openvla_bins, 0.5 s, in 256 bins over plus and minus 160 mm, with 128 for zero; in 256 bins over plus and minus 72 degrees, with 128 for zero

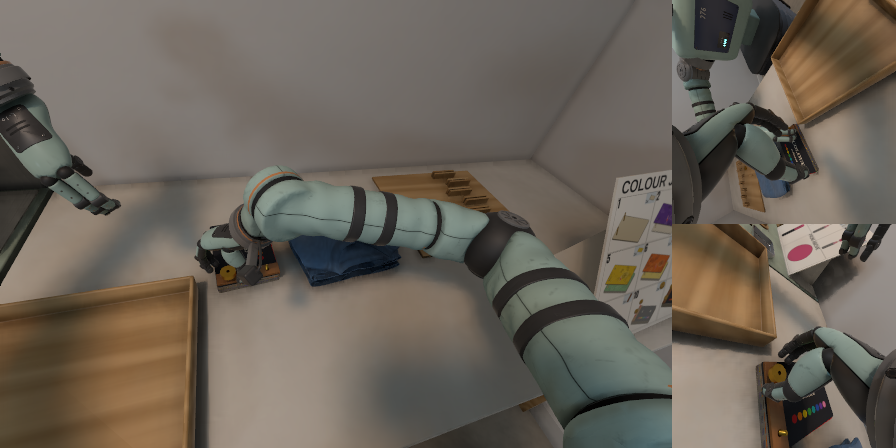R -182 78 485, -13 72 68, -93 -33 17, 42, tips 13 12 104, 18 67 105, 3 67 106. L -318 -47 388, 1 36 93, -64 -72 28, 56, tips 12 -5 104, 18 -74 105, 4 -74 105. Base. Head -24 26. Camera 451, 13 -72 -68

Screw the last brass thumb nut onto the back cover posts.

141 113 120 127 132 132 135 128 128 128 128 128 128 128 128 128 128 128 128 128 128 128 178 128 128 128 128 128 128 128 128 128 128 128 128 128 128
